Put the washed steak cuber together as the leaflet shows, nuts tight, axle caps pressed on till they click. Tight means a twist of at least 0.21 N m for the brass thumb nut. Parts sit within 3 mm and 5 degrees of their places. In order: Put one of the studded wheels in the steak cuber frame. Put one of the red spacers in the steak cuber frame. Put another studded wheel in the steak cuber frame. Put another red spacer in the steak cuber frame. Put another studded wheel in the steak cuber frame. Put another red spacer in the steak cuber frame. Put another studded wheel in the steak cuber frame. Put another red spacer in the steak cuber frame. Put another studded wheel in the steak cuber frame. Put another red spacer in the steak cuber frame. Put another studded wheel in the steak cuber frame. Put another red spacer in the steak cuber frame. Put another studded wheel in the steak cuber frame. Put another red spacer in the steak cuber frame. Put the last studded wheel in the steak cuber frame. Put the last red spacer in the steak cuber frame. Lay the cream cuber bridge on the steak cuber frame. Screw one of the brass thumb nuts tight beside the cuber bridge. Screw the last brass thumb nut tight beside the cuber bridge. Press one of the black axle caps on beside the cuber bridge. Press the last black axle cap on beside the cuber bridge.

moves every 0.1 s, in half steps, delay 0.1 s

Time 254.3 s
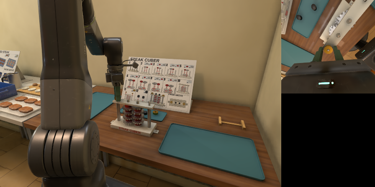C522 R467575428501600500549500413036e454457358

R500498498500396500494
R500498498500436500500
R500500498500478500500
R500500498500496500494
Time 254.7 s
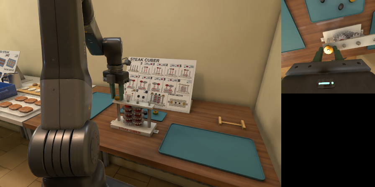C522 R467575428500600500590500455030e454457358

hold
R500498500502500500494
hold
R500498500500500500494
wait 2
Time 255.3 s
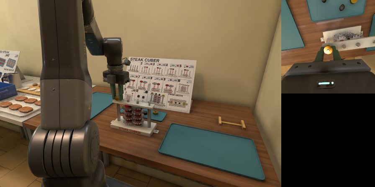C522 R467575428501600500590500456027e454457358

R500498500500546502500
R500498500500590502500
R500498500502606500500
R500500500502608500500
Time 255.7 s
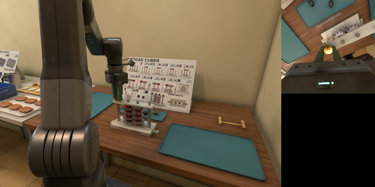C522 R467575428500600500555500417027e454457358

R498500500502608500500
R498500500502608500500
R500500500502608500500
R500500500502608500500
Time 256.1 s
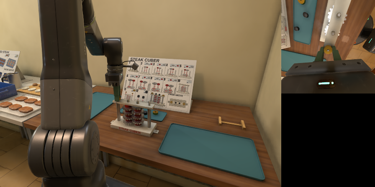C522 R467575428500600500477500403027e454457359

R500500500502606500500
R500500500502606500500
R500500500502608500500
R500500500502608500500
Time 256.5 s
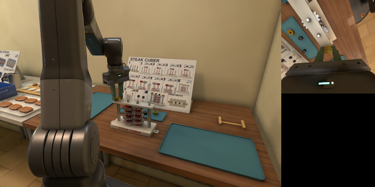C522 R467575428500600500414500449027e454457359

R500500500502608500500
R500500500502608500500
R500500500502606500500
R500500500502606500500
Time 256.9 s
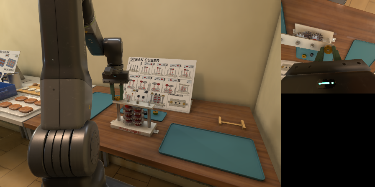C522 R467575428500600500404500527027e454457359

R500500500502608500500
R500500500502608500500
R500500500500610500500
R498500500500604502494
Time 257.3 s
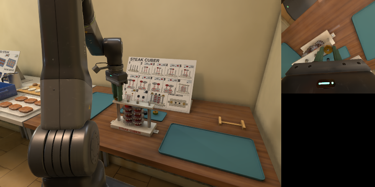C522 R468576428501600500452500588029e454457359

R498500500502566502500
R500498500502524500494
R500498500500504500504
hold
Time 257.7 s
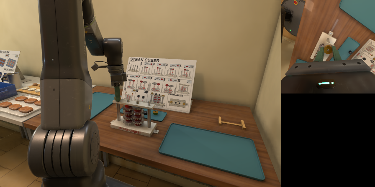C522 R467576428500600500480500598027e454457358

hold
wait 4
R500498500500528500500
R500498500500552500500
R500498500502540500500
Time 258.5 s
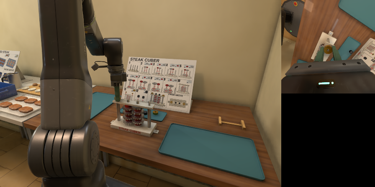C522 R467576428500600500493500600028e454457359

R500500500502518500500
hold
hold
R500500500500502500512
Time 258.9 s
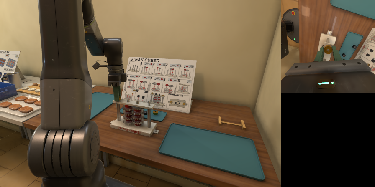C522 R467576428500600500505500600028e454457358

hold
hold
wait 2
R500498498
hold
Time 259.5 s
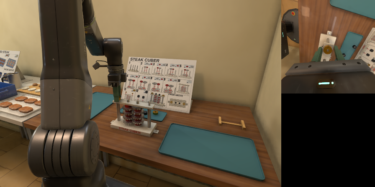C522 R467576428500600500506500600040e454457359

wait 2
R502482498
R506466501500494500500
R527462511500472500500
R549468522500450500500
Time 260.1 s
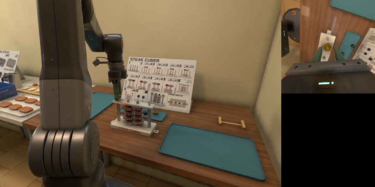C522 R470570429500600500496500600040e455456356

R562484531500436500500
R564500531500432500503
R562514529500432498500
R560524528500432498500
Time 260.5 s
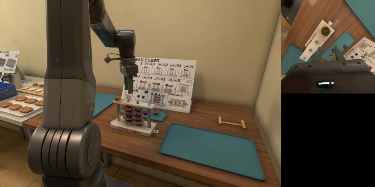C522 R483569436500600500449500586043e460459363

R555532525500430500500
R553540525500430500500
R551546525500432498500
R549548522500432498500
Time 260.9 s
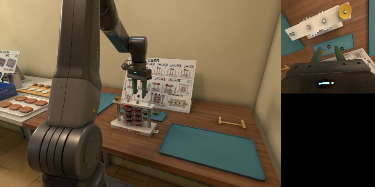C522 R495578442500600500413500549043e465464374

R547548522502430498500
R547550522502430500500
R547552522500432500500
R545552522500432498500
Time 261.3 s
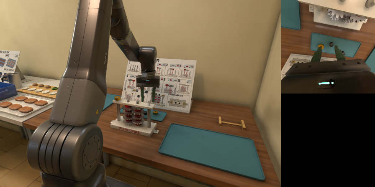C522 R505589447499600500400499499043e472471385

R539550519500436498500
R532544514500444498500
R521534508500460500500
R512520504502476500500
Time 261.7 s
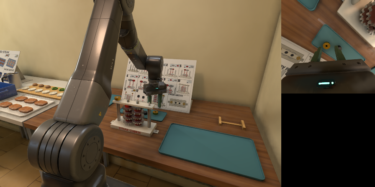C522 R513599451500600500409500459043e477478392

R506508503502488500500
hold
hold
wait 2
R498498498
